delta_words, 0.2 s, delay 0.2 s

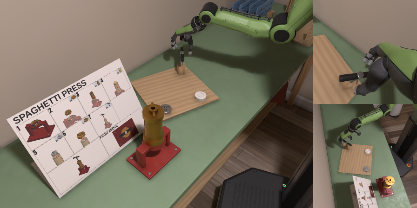R 118 648 1065, 1 100 0, -78 1 62, 70, tips 15 4 125, 24 89 125, 6 89 125, -10 40 66. Base. Camera 796, 0 68 73, 100 1 0

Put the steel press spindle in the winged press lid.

R down 22 tipaway 0 open 1t500500500i500500500m500500500r500500500 B500500500
